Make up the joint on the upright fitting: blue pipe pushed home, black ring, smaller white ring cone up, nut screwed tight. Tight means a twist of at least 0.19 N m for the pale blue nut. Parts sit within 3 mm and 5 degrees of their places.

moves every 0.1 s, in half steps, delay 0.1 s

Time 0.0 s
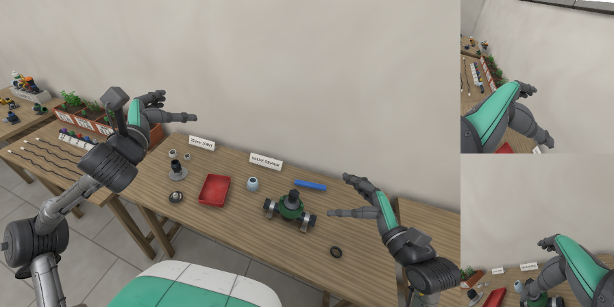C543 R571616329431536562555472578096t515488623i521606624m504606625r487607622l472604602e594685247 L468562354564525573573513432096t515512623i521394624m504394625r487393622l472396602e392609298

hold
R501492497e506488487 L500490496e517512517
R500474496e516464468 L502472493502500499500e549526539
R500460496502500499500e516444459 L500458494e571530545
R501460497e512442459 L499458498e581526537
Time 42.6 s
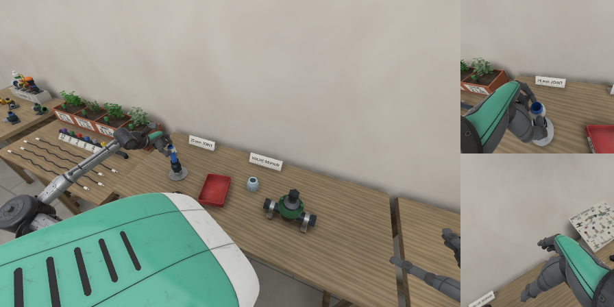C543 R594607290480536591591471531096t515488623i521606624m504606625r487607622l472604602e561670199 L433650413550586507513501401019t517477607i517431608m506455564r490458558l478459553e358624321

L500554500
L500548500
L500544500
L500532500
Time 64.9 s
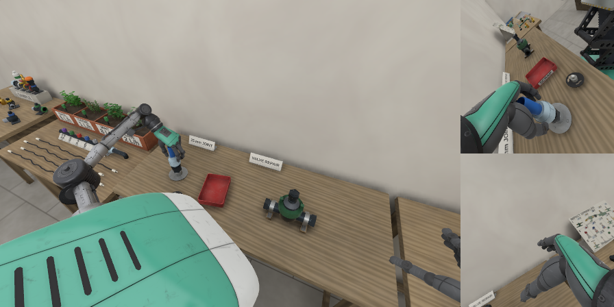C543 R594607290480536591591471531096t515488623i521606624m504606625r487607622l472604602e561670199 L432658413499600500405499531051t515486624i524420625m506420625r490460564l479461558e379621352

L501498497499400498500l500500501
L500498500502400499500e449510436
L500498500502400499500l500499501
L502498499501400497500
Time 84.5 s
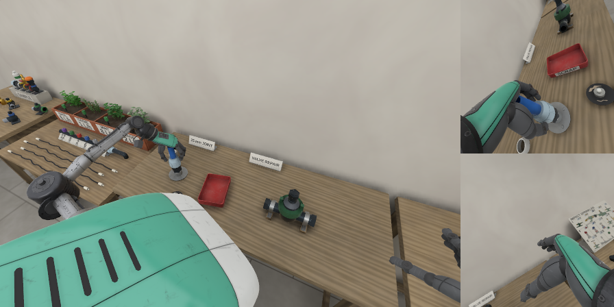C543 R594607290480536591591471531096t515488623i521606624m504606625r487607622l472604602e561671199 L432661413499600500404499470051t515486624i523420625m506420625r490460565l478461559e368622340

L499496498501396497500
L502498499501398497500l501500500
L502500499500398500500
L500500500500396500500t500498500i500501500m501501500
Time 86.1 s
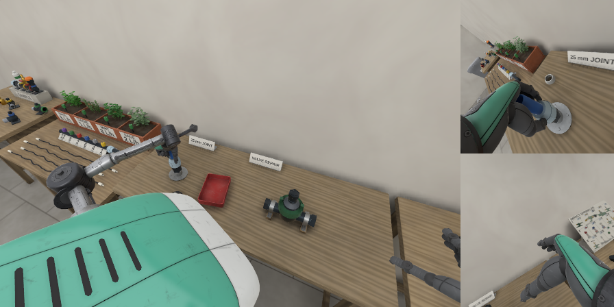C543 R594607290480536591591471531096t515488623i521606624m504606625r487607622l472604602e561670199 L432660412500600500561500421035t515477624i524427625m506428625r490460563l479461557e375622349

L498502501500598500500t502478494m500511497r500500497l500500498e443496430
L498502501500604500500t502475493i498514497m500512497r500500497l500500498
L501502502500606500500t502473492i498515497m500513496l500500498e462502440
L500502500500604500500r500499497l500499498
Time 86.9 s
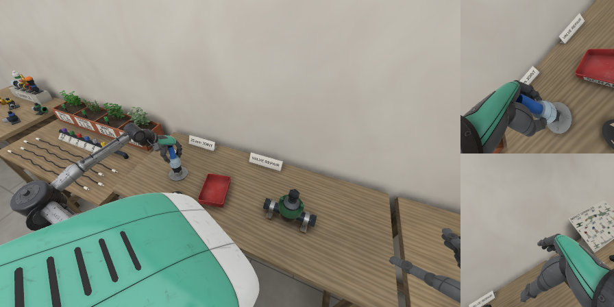C543 R594607290480536591591471531096t515488623i521606624m504606625r487607622l472604602e561671199 L432660413500600500428500431034t515477624i524427626m506428625r490459557l478459552e363622331

L502502499500574500500
L501502497500534500500
Lr500498499
hold
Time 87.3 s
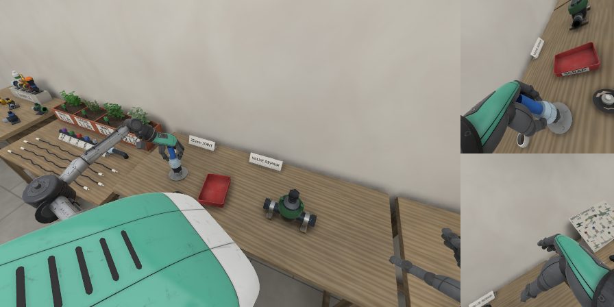C543 R594607290480536591591471531096t515488623i521606624m504606625r487607622l472604602e562671199 L432660414500600501406501467034t515477624i523428625m506429625r490458556l478458551e366622337

L501500497498500501500
L499502498498526501500
L499502498498562501500
L497502499499582503500
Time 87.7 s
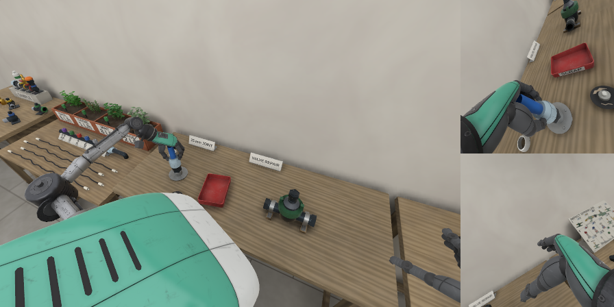C543 R594607290480536591591471531096t515488623i521606624m504606625r487607622l472604602e562671199 L432660414500600500402501480034t515477624i523427625m506428625r490457556l478458551e367622338

L497502499499588503500
L496502500501590502500
L496502500501590502500t498474491
L495502498499566503500
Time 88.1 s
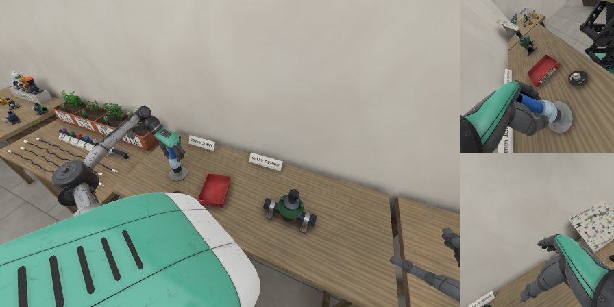C543 R594607290480536591591471531096t515488623i521606624m504606625r487607622l472604602e562671199 L432660414501600501406500535034t520476624i523426625m506429625r490457556l478458551e378622351

L493502498497530503500t493475492i500517496
hold
Lt490476492i500518496m501512496
Lt495479494i500516497m501511497
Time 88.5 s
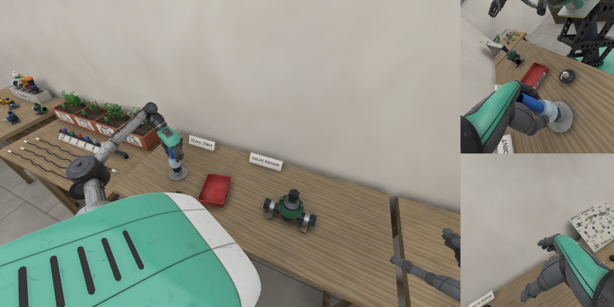C543 R595607290480536591591472531096t515488623i521606624m504606625r487607622l472604602e562671199 L433660415501600500420501560033t522476624i522426625m505430625r490457556l478458551e385622357

Lt495490498i500507499m500505499
Lt501500500i500499500m500499500
L492502497t500501500
L492502497t501502500i500499500m501498500
L493502498501502502500t500502500i500499500m501499500
Lt500504500i500497500m500497500
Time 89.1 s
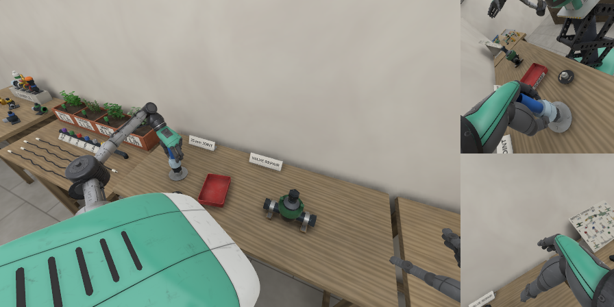C543 R594607290480536591591471531096t515488623i521606624m504606625r487607622l472604602e562671199 L432660414501600500420501561037t522477624i522423626m505427625r490457556l478458551e385622357

Lt497511500i501491499m501491499r500502504l500502504
Lt495511500i501489499m501489499l500501503
Lt495509500i501494500m502490499r500502507l501502506
Lt496504500i501500500m501497500r500500504l501500503
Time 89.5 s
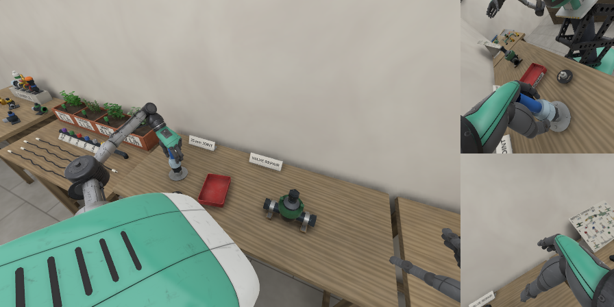C543 R594607290480536591591471531096t515488623i521606624m504606625r487607622l472604602e562671199 L432660414500600500421500561050t521484624i522417625m505421625r490458558l478459553e384622356

Li501505501m500501501r500500502l500500503
Lr500500502l500500502
L500488500t499500500i500502500r500500502
L500474500m500501500
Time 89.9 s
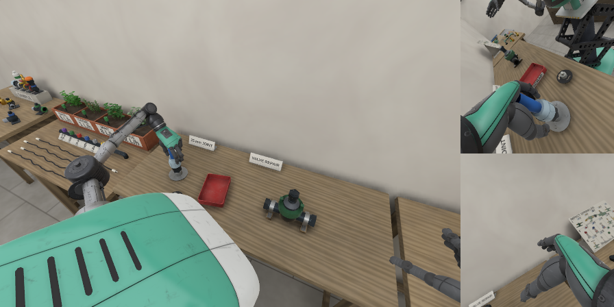C543 R594607290480536591591471531096t515488623i521606624m504606625r487607622l472604602e562671199 L431660414500600500421500561059t516490624i524415625m506415625r490459562l478460557e384622356

L499450498r500500502l501500501e504482505
L499428498
L501414497
L500414496r500501501
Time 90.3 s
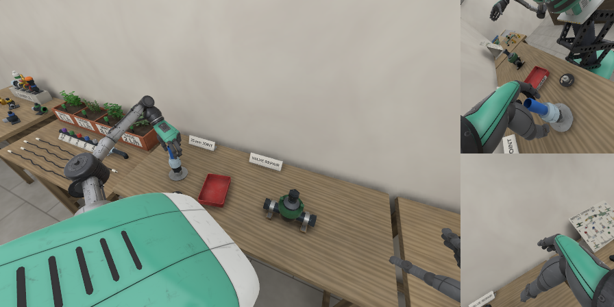C543 R594607290480536591591471531096t515488623i521606624m504606625r487607622l472604602e562671199 L431650414500600500421500561058t515490624i523417625m506416625r490459565l479460559e386619357

L500422477511500500500l500501501
L498434451523500500500
L495452431530500499500
L496468422534500500500
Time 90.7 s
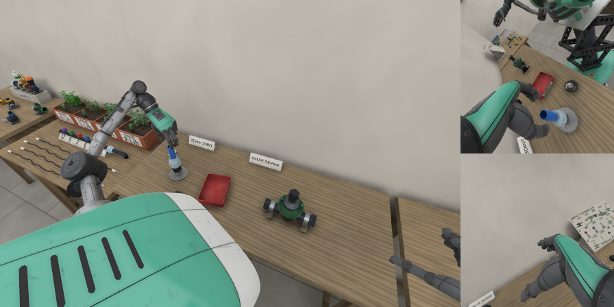C543 R594607290480536591591471531096t515488623i521606624m504606625r487607622l472604602e562671199 L432634409500600509421495561058t515490624i523416625m506416625r490460566l479461560e383616355

L497480422536500499500
L499484421536500499500
L497484426532500498500
L498486434529500497500
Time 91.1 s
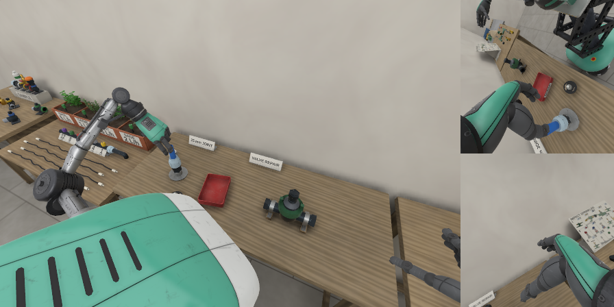C543 R594607290480536591591471531096t515488623i521606624m504606625r487607622l472604602e562671199 L431628394500594535421479557058t515490624i523416625m506416625r490460566l479461560e369621341

L499492458518500497500
hold
L500500500
hold
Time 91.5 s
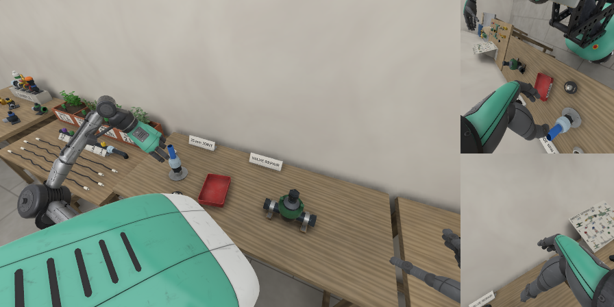C543 R594607290480536591591471531096t515488623i521606624m504606625r487607622l472604602e562671199 L431625385501588548420472553058t515490624i523416625m506416625r490460566l479461560e364624333

hold
hold
hold
hold
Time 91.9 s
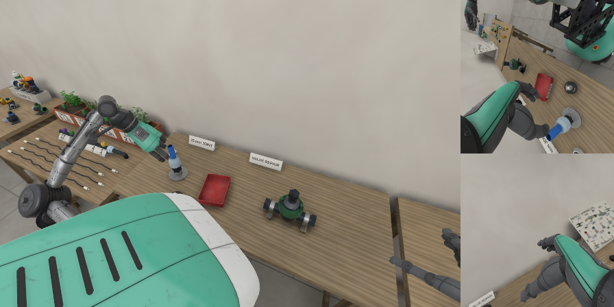C543 R594607290480536591591471531096t515488623i521606624m504606625r487607622l472604602e562671199 L431626385502588548420472554058t515490624i523416625m506416625r490460566l479461560e364624333

hold
hold
hold
hold
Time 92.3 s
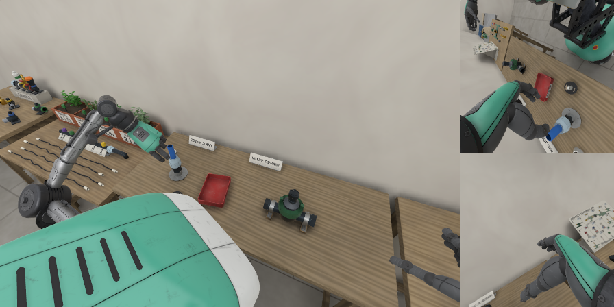C543 R594607290480536591591471531096t515488623i521606624m504606625r487607622l472604602e562671199 L431626385502588548420472554058t515490624i523416625m506416625r490460566l479461560e364624333

hold
hold
hold
hold
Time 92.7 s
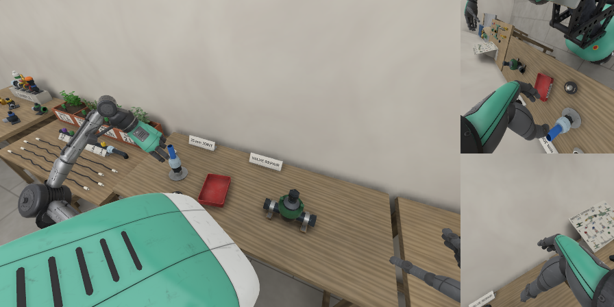C543 R594607290480536591591471531096t515488623i521606624m504606625r487607622l472604602e562671199 L431626385502588548420472554058t515490624i523416625m506416625r490460566l479461560e364624333

done
